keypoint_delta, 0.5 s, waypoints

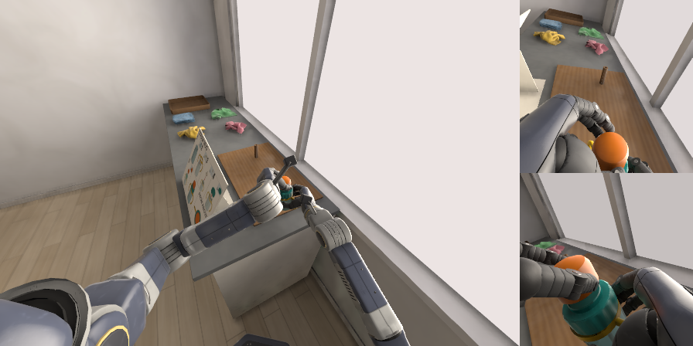R 95 490 439, -67 56 50, 50 -16 85, 52, tips 15 14 124, 21 82 126, 5 81 125, -12 79 122, -27 76 109. L 81 409 434, 63 64 44, 56 2 -83, 41, tips 15 -19 124, 24 -74 125, 6 -75 125, -10 -43 56, -22 -42 51. Base. Head 10 40. Camera 624, 0 65 76, 100 0 0

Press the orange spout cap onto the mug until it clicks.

R500500500508497512493502486t503542486i499475495m501486496r501496499l500500500 L500505501493499510510500486t501489498i499505499m500507498r500501500l501500500 B500500500 E499500
